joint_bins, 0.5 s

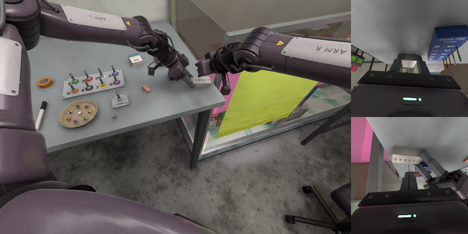R joints 109 6 -118 75 -27 1 124, 663 137 888, 52 52 -68, -71 71 0, 1. L joints -62 141 39 82 -17 34 88, 645 170 840, 27 -56 -78, 90 43 0, 40. Torso joints 575. Camera 127 30 1279, 57 23 -79, 37 -93 0

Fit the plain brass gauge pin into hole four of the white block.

125 136 126 128 132 131 120 0 128 128 128 128 128 128 128 70 128
